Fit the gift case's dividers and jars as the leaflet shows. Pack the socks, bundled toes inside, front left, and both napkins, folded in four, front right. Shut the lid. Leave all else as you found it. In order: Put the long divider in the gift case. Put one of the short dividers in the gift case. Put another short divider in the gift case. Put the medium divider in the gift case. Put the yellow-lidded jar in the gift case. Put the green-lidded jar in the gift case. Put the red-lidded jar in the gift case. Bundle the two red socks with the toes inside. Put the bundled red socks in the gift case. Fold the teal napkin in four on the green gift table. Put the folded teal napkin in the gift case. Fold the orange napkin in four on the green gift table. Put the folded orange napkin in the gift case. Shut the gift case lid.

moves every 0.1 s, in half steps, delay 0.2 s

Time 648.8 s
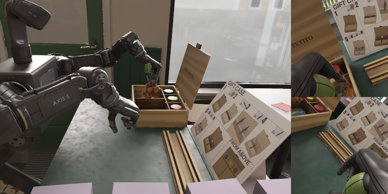C523 R486591404491598515587500549019t515523624i515571626m506544574r490541566l478539559e424554323 L513583488504596472401500487000t512463625i519449626m506455562r490457556l478458551e450571558

L500496486483500496500
L498498484485500497500
L499498483485500497500
L501502484485500497500
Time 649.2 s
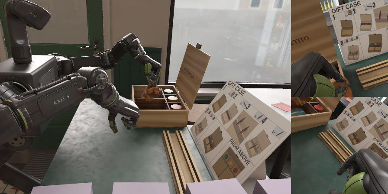C523 R486591404491598515587500549019t515523624i515571626m506544574r490541566l478539559e424554323 L514582484506591459401500487000t512463625i519449626m506455562r490457556l478458551e450574558

L501502484485500497500
L499502483484500499500
L499502483484500499500
L499502483485502497500
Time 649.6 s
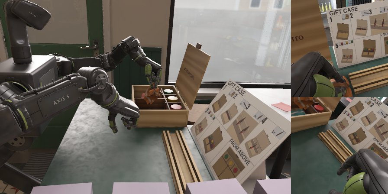C523 R486591404491598515587500549019t515523624i515571626m506544574r490541566l478539559e424554323 L514582480507586449401500487000t512463625i519449626m506455562r490457556l478458551e449577559

L499502483483500496500
L501502484483500496500
L500504486485500497500
L499506487485500497500
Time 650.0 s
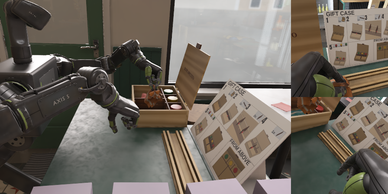C523 R486591404491598515587500549019t515523624i515571626m506544574r490541566l478539559e424554323 L515583475508579439401500487000t512463625i519449626m506455562r490457556l478458551e449581559

L499506487485500497500
L499508490484500499500e491514506
L500510493484500499500e488518507
L499514497485500497500
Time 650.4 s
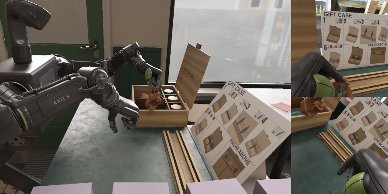C523 R486591404491598515587500549019t515523624i515571626m506544574r490541566l478539559e424554323 L515584471509571430401500487000t512463625i519449626m506455562r490457556l478458551e448586559

L499516502485500497500
L499516502485500497500
L497516501485500497500
L497518501485500497500
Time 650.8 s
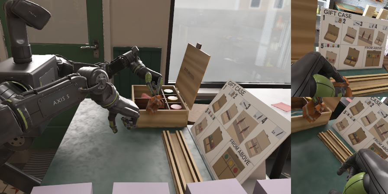C523 R486591404491598515587500549019t515523624i515571626m506544574r490541566l478539559e424554323 L515587471510562422401500487000t512463625i519449626m506455562r490457556l478458551e445591560

L499516502485500497500
L499514502485500497500
L496514502487500498500
L497510501491500499500
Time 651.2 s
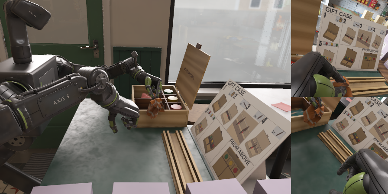C523 R486591404491598515587500549019t515523624i515571626m506544574r490541566l478539559e424554323 L516591470511553416401500487000t512463625i519449626m506455562r490457556l478458551e441596562

L497504501494500498500
L497500501
hold
hold
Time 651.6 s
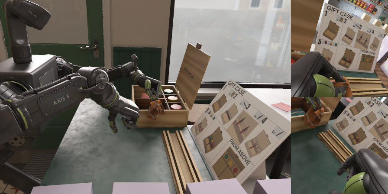C523 R486591404491598515587500549019t515523624i515571626m506544574r490541566l478539559e424554323 L515593470511547412401500487000t512463625i519449626m506455562r490457556l478458551e438600562

hold
hold
hold
hold
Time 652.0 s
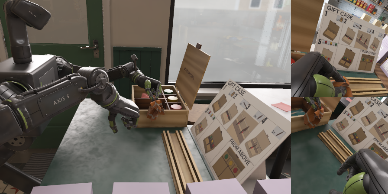C523 R486591404491598515587500549019t515523624i515571626m506544574r490541566l478539559e424554323 L515593470511547412401500487000t512463625i519449626m506455562r490457556l478458551e438600562

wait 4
L499500502500502500500
L499502502500506500500
L501502503500508500500
L501502503500510500500
L501502503500510500500
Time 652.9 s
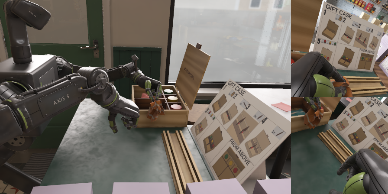C523 R486591404491598515587500549019t515523624i515571626m506544574r490541566l478539559e424554323 L515594470509547412401500490000t512463625i519449626m506455562r490457556l478458551e438600563

L501504503500510500500
L499504504500510500500
L501502503500510500500
L501502503498512499500
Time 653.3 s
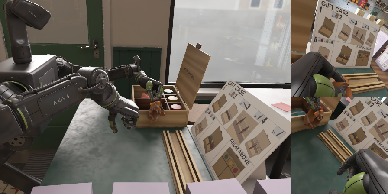C523 R486591404491598515587500549019t515523624i515571626m506544574r490541566l478539559e424554323 L516595471502547412400500498000t512463625i519449626m506455562r490457556l478458551e438599563

L501502503498510499500
L501502503500510500500
L501502503500510500500e506496499
L501502503500510500500
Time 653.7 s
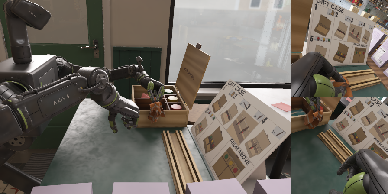C523 R486591404491598515587500549019t515523624i515571626m506544574r490541566l478539559e424554323 L516596471495547412400500506000t512463625i519449626m506455562r490457556l478458551e439600562

L498504503500510500500
L501502503500510500500
L501504503500512500500
L501502503500512500500
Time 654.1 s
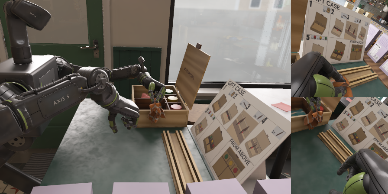C523 R486591404491598515587500549019t515523624i515571626m506544574r490541566l478539559e424555323 L516597472488547412401500513000t512463625i519449626m506455562r490457556l478458551e440599561

L501504503500510500500
L501502503500510500500
L499504504500510500500
L500502507501508498500
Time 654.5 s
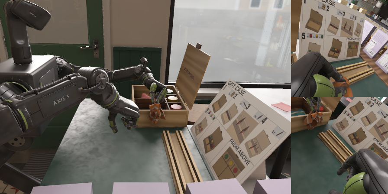C523 R486591404491598515587500549019t515523624i515571626m506544574r490541566l478539559e424555323 L517598472481547414402500522000t512463625i519449626m506455562r490457556l478458551e441601559

L498502511500506500500
L497502515500506500500
L498504518500506500500
L499504521
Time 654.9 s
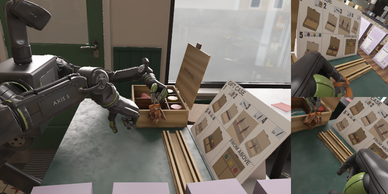C523 R486591404491598515587500549019t515523624i515571626m506544574r490541566l478539559e424555323 L517599474475547415404500528000t512463625i519449626m506455562r490457556l478458551e442601558

L498502525
L496502528
L495504530
L496504531
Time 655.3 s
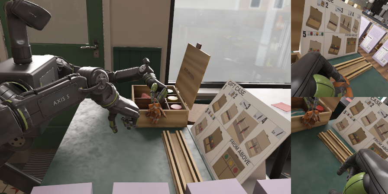C523 R486591404491598515587500549019t515523624i515571626m506544574r490541566l478539559e424555323 L517600479474547416404500530000t512463625i519449626m506455562r490457556l478458551e441602559

L498504529
L498504529
L495506530
L495506530500502500500
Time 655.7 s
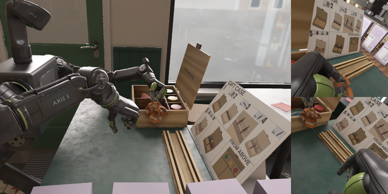C523 R486591404491598515587500549019t515523624i515571626m506544574r490541566l478539559e424555323 L516602485474547416404500530000t512463625i519449626m506455562r490457556l478458551e439602561

L496504528
L496504524
L496504517
L498502511
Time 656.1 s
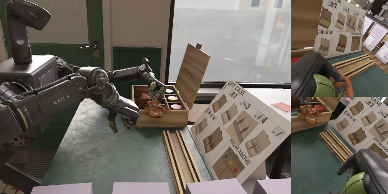C523 R486591404491598515587500549019t515523624i515571626m506544574r490541566l478539559e424555323 L516603492473547416405500530000t512463625i519449626m506455562r490457556l478458551e437603562

hold
hold
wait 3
R502498508499502502500t500494500i500506500
R507498519498504503500t500482500i500517500
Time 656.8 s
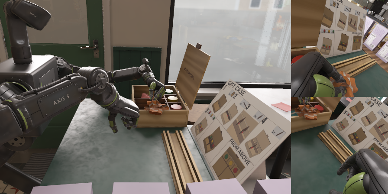C523 R486591404491598515587500549019t515523624i515571626m506544574r490541566l478539559e424555323 L516604493473547416405500530000t512463625i519449626m506455562r490457556l478458551e436603563

R516500534498506506500t500483500i500517500
R523500546499508509500
R527498554497510512500
R529498557496510514500
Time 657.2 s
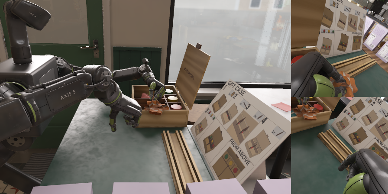C523 R488591408489598514588503547041t515509624i515585626m506544574r490541566l478539559e429550326 L516604493473547416405500530000t512463625i519449626m506455562r490457556l478458551e436603563

R531500558495510511500t500499500e559452560
R533500560495512511500e556456565
R531500558497512512500e553466568
R530500560497512512500
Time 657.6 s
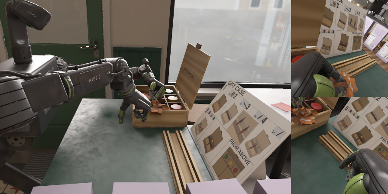C523 R495591420480597513591513540047t515504624i515589626m506544574r490541566l478539559e442540338 L516604493473547416405500530000t512463625i519449626m506455562r490457556l478458551e436603563

R531500558497512512500 L497496501
R531500558497510512500
R531500558497510512500
R531500558497512512500
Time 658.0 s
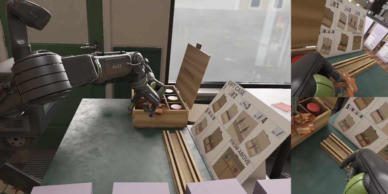C523 R502591434472595512592524531047t515504624i515589626m506544574r490541566l478539559e454534354 L516604494473547416405500530000t512463625i519449626m506455562r490457556l478458551e436603563

R531500558497512512500
R531500558497510512500e531500580
R532500557495510511500
R531502556495512511500
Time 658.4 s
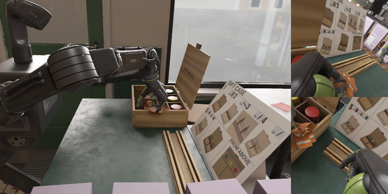C523 R509592447463592512591534522047t515504624i515589626m506544574r490541566l478539559e463534370 L516604494473547416405500530000t512463625i519449626m506455562r490457556l478458551e436603563

R531502556497512512500
R531502556497512512500
R527510551496510509500
R518520545497508508500
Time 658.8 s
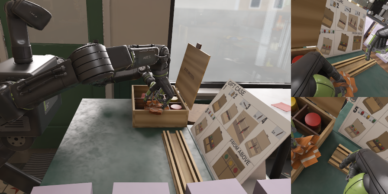C523 R516592461455588512589543513047t515504624i515589626m506544574r490541566l478539559e469536389 L515604494473547416405500530000t512463625i519449626m506455562r490457556l478458551e435603563

R509532534
R502542525501502503500
R497548519e506522523
R495548516
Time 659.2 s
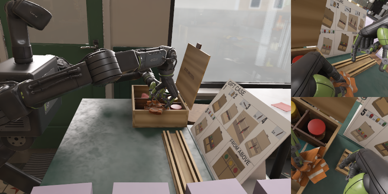C523 R520597471450586513587549508047t515504624i515589626m506544574r490541566l478539559e472543404 L516604494473547416405500530000t512463625i519449626m506455562r490457556l478458551e435603563

R493536510
R494524506
R497508501
hold
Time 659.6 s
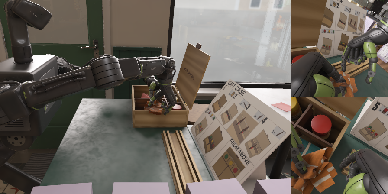C523 R520606475449585513586550507047t515504624i515589626m506544574r490541566l478539559e474547407 L515604494473547416405500530000t512463625i519449626m506455562r490457556l478458551e435602563

hold
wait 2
R498498496
R499498494
hold
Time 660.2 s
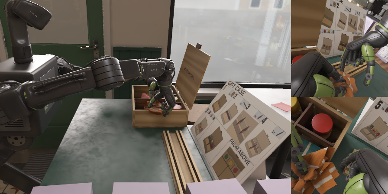C523 R520608476449585513586550507047t515504624i515589626m506544574r490541566l478539559e474548407 L515604494473547416405500530000t512463625i519449626m506455562r490457556l478458551e435602563

hold
hold
R500494493499500497500t500505500i500490500 L499496497
R505490484 L498494496
R511484472499496494500t500505500i500497499 L498488496
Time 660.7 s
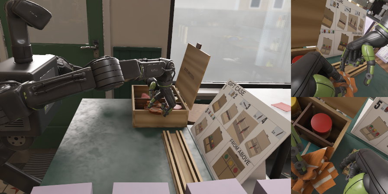C523 R520608475450585513586550507047t515504624i515588626m506544574r490541566l478539559e474548407 L516604494473547416405500530000t512463625i519449626m506455562r490457556l478458551e435602563

R517480463500492493500t500505500i500498499 L499484494
R518476457498490492500i500499500 L499480490
R516474453499488490500t500504500 L497476486
R510474452499486490500t500504500i500495500e493482462 L497474486
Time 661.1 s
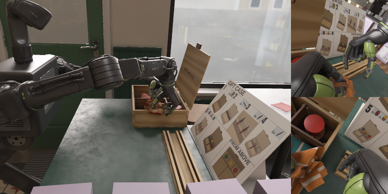C523 R523605469453588511588546510036t515511624i515580625m506544574r490541566l478539559e474546403 L516602493473547416405500530000t512463625i519449626m506455562r490457556l478458551e436602563

R507472449500484488500t500502500i500499500e492480461 L497472486e507486500
R501470451500480488500i500501500 L496466483e508482503
R498470448499478487500 L496458481500498500500
R497468446500476486500 L494452477
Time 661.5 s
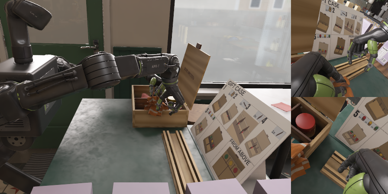C523 R526600458460591505590539520031t515515624i515578625m506544574r490541566l478539559e472542394 L515596490473547416405500530000t512463625i519449626m506455562r490457556l478458551e438600563

R496466445501472484500 L491450473501498498500
R494468446503470485500 L490448467501496498500
R495470449502470487500 L489452466
R495476453502472487500e485496454 L487464465498498499500
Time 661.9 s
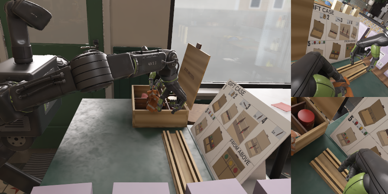C523 R526593446470595498588529538032t515515624i515579625m506544574r490541566l478539559e469539381 L514586485475547416404500529000t512463625i519449626m506455562r490457556l478458551e440595563

R496480459502474489500 L487478465498496499500
R495484463502476489500 L484488463
R495488468501478491500 L480496461499498502500
R494490470503478492500 L475500458499498502500
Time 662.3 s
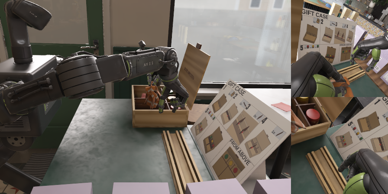C523 R526588437480598494580520557032t515515624i515579625m506544574r490541566l478539559e466539370 L512579478477547415404501526000t512463625i519449626m506455562r490457556l478458551e442592562

R492490471504478493500 L469502456497496501500
R492492471504478493500 L464504453
R493492474504480493500 L461504453497498501500
R494494477504480493500 L460504452496496499500
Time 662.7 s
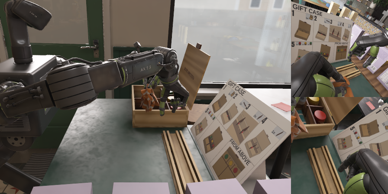C523 R526587430487599494570514570032t515515624i515579625m506544574r490541566l478539559e463541362 L506580468478545414403500524000t512463625i519449626m506455562r490457556l478458551e442593562

R494494477503482495500 L461506450496496499500
R493494478503482495500 L461506450496498502500e506500494
R492494483503484495500 L461508450496498502500
R494494484503486495500 L463508454497496501500
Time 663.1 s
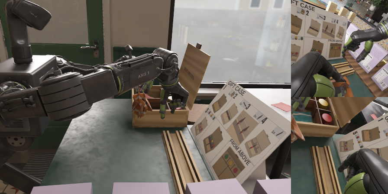C523 R525586425492600495560509580032t515515624i515579625m506544574r490541566l478539559e461545356 L498581457480543412402500522000t512463625i519449626m506455562r490457556l478458551e442594562

R494494487502486497500 L465508455497496501500
R495494490502486497500 L467510455497498501500
R495496490504488498500 L472514455497498501500
R495496490504490498500 L472518455496496499500
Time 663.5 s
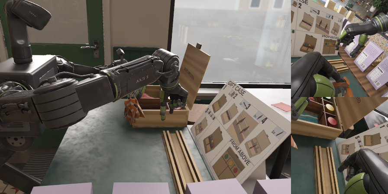C523 R524585422496600496550505586032t515515624i515579625m506544574r490541566l478539559e460547352 L490583447482540410402500520000t512463625i519449626m506455562r490457556l478458551e444595559

R492494490502490497500 L471520457496496499500
R491494492501490498500e496498495 L471522457497496501500
R493496493501490498500 L472524458497496501500
R494496494502492497500 L472528458497496501500
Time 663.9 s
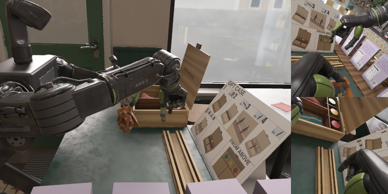C523 R523584419499600498543502590032t515515624i515579625m506544574r490541566l478539559e459549350 L484587437484538409402500517000t512463625i519449626m506455562r490457556l478458551e447602553

R496496495501494498500 L474532459497496501500
R495496497501494498500 L477528461496496499500
R493496500501494498500 L479526467
L482520476497498501500
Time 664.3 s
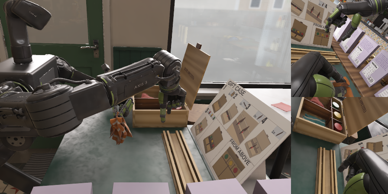C523 R522584418500600499538501592032t515515624i515579625m506544574r490541566l478539559e458549349 L480593429486536408401500515000t512463625i519449626m506455562r490457556l478458551e448611544

L490512486
hold
L497500501
hold
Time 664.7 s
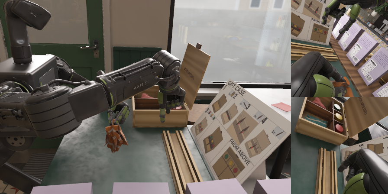C523 R522584418501600500536500593032t515515624i515579625m506544574r490541566l478539559e458550348 L477598423488534407401500513000t512463625i519449626m506455562r490457556l478458551e446618538

L497498501
hold
hold
R498498503
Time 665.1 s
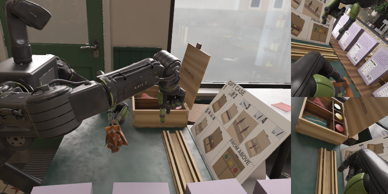C523 R522584418500600500536500593032t515515624i515579625m506544574r490541566l478539559e458550348 L476598423488534407401500513000t512463625i519449626m506455562r490457556l478458551e446618537

R497498505
hold
hold
hold
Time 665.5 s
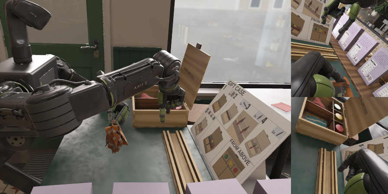C523 R522584418500600500536500593032t515515624i515579625m506544574r490541566l478539559e458550349 L476598423488534407401500513000t512463625i519449626m506455562r490457556l478458551e446618537

hold
hold
hold
Le506490506
Le517466518
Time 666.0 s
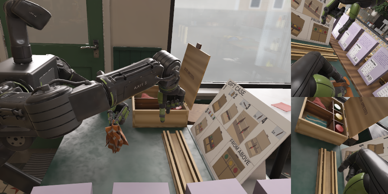C523 R522584418500600500536500593032t515515624i515579625m506544574r490541566l478539559e458550349 L476598423488534407401500513000t512463625i519449626m506455562r490457556l478458551e446618537

Le526442529
L499496502e528432530
Le526430526
Le523430520
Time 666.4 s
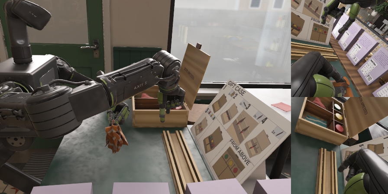C523 R522584418500600500536500593032t515515624i515579625m506544574r490541566l478539559e458550349 L476598423488534407401500513000t512463625i519449626m506455562r490457556l478458551e449611541

Le521432516
L499496502e520432510
Le518430509
Le514436504
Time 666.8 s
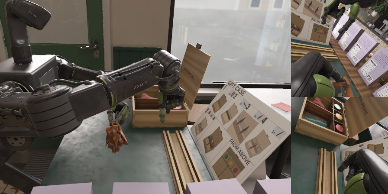C523 R522584418500600500536500593032t515515624i515579625m506544574r490541566l478539559e458550349 L476598423488534407401500513000t512463625i519449626m506455562r490457556l478458551e454596545

Le508462503
hold
hold
hold
